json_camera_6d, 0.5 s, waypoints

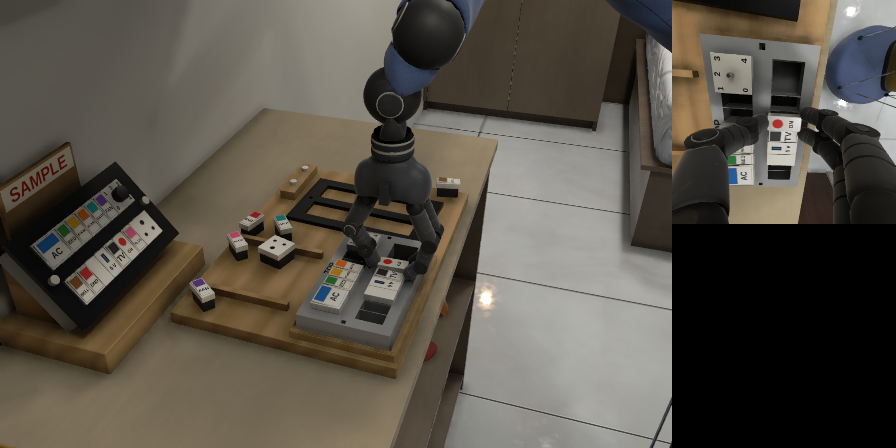R 87 53 1051, 5 85 52, 94 14 -30, 38, tips 0 -31 176, 15 30 178, -15 30 178. Base. Camera 697, -1 -84 -54
{"arm": {"position": [0.087, 0.053, 1.051], "rotation": [0.330, -0.506, 0.797, 0.943, 0.136, -0.304], "gripper": 0.038, "thumb": [0.000, -0.031, 0.176], "index": [0.015, 0.030, 0.178], "middle": [-0.015, 0.030, 0.178]}, "base": [0.000, 0.000, 0.000]}

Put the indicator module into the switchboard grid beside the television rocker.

{"arm": {"position": [0.087, 0.046, 1.046], "rotation": [0.330, -0.506, 0.797, 0.943, 0.134, -0.305], "gripper": 0.043, "thumb": [0.000, -0.034, 0.177], "index": [0.015, 0.033, 0.178], "middle": [-0.015, 0.033, 0.178]}, "base": [0.000, 0.001, 0.000]}
